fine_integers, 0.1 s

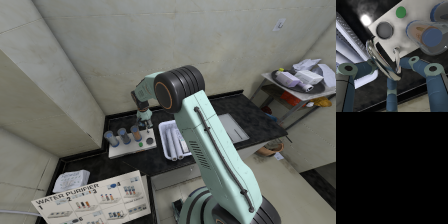R 529 205 199, 0 0 -100, 89 45 0, 32, tips 0 -25 147, 21 12 146, -21 12 147. Base. Head -16 48. Camera 46 189 827, 65 -18 -74, -27 -96 0
52870,20525,19901,-16408,-26740,21,3244,0,-2469,14661,2061,1185,14632,-2101,1198,14661,0,0,0,-2744,8316

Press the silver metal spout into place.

52866,20524,19949,-16407,-26740,22,3442,0,-2525,14671,2158,1264,14639,-2253,1300,14677,-4,-6,0,-2750,8316
